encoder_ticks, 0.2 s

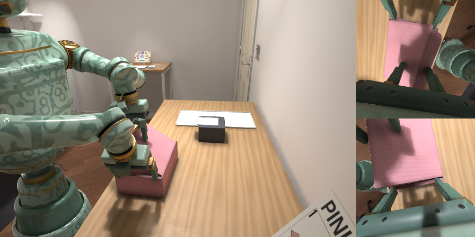R joints 91 30 -97 77 129 -76 -37, 548 -102 82, -5 41 -91, 99 15 1, 100. L joints 78 8 -68 87 114 -135 40, 494 5 137, 10 1 -100, -98 -15 -10, 55. Torso joints 332. Base. Camera 827 -541 474, -29 87 -40, 95 31 -3
3087,2394,939,2924,3519,1189,1624,100,2932,2140,1280,3041,3340,511,2499,55,332,0,0,2048

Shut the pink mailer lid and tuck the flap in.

3083,2390,936,2918,3519,1187,1623,100,2904,2148,1270,3117,3232,502,2533,50,331,0,0,2048
